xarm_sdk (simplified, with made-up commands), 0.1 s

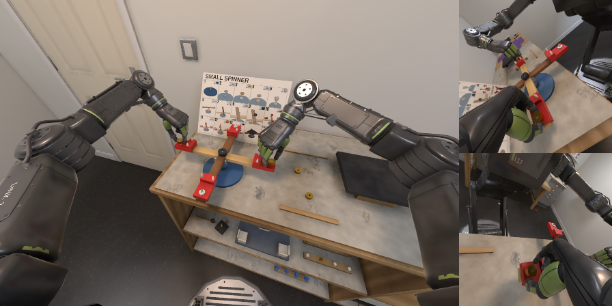R 473 -118 135, 0 0 -100, -62 79 0, 20, tips 15 22 124, 15 71 126, 6 44 74, -10 40 66, -21 39 59. L 565 224 132, 0 0 -100, 27 96 -1, 9, tips 15 -30 124, 15 -63 125, 7 -45 63, -10 -42 56, -22 -42 51. Base. Head 3 44. Camera 107 5 510, 72 4 -69, 5 -100 0
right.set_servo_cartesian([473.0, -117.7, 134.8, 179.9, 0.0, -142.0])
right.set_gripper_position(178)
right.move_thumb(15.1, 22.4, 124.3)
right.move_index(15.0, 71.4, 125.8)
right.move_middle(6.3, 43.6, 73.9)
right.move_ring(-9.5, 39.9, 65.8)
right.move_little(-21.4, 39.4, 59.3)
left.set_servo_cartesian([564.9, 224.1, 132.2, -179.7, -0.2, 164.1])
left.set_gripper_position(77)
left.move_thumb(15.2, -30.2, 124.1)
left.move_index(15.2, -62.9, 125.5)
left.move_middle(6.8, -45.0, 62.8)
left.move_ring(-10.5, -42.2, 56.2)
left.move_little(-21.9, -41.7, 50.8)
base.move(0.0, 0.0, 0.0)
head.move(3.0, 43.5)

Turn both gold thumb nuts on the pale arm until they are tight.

right.set_servo_cartesian([474.0, -118.2, 134.0, 179.9, 0.0, -142.1])
right.set_gripper_position(182)
right.move_thumb(14.8, 22.0, 124.3)
right.move_index(14.8, 70.9, 125.8)
right.move_middle(6.2, 43.7, 74.1)
right.move_little(-20.9, 39.5, 58.7)
left.set_servo_cartesian([566.4, 224.5, 132.0, -179.8, -0.2, 164.1])
left.set_gripper_position(0)
left.move_thumb(16.0, -46.6, 119.6)
left.move_index(18.1, -46.4, 120.2)
left.move_middle(6.7, -45.1, 62.8)
left.move_ring(-10.5, -42.1, 56.6)
left.move_little(-21.4, -41.7, 50.6)
